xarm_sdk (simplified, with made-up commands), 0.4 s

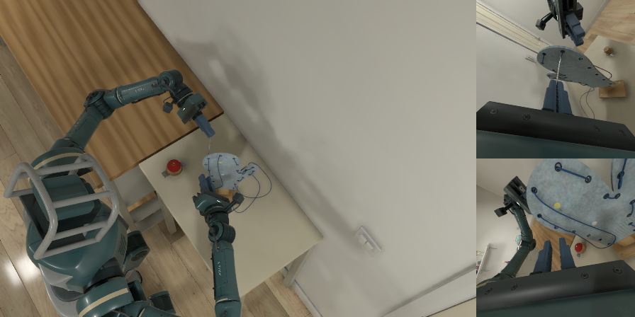R 434 21 279, 19 94 -30, 62 -35 -70, 15. L 510 143 318, 21 -93 -30, -35 21 -91, 1. Base. Camera 205 -553 1754, 22 36 -91, 89 -45 3
right.set_servo_cartesian([434.1, 20.9, 278.6, -113.2, -40.4, 4.3])
right.set_gripper_position(115)
left.set_servo_cartesian([510.1, 143.3, 318.3, -108.0, -16.7, -162.2])
left.set_gripper_position(9)
base.move(0.0, 0.0, 0.0)

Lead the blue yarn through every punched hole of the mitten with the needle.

right.set_servo_cartesian([432.9, 22.8, 270.6, -113.2, -40.4, 4.3])
left.set_servo_cartesian([531.8, 210.4, 380.0, -107.9, -5.2, -158.1])
left.set_gripper_position(1)
base.move(0.1, 0.1, 0.0)
